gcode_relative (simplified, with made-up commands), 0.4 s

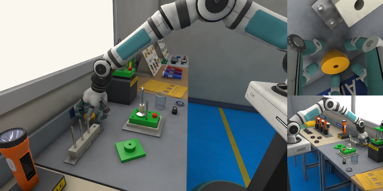R 813 -3 28, 34 0 -94, 94 -9 34, 64, tips 0 -40 146, 38 -12 147, 23 32 146, -23 32 146, -38 -13 146. Camera 492 548 428, 13 -89 -43, -98 -17 5

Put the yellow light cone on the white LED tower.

G91 G1 X0.1 Y0.0 Z-0.5 A0.0 B0.0 C0.0 S55.5
M100 (thumb) 0.0 4.2 0.0
M100 (index) -4.9 1.3 0.1
M100 (middle) -2.0 -4.2 0.1
M100 (ring) 2.0 -4.2 0.1
M100 (little) 4.1 0.9 0.1
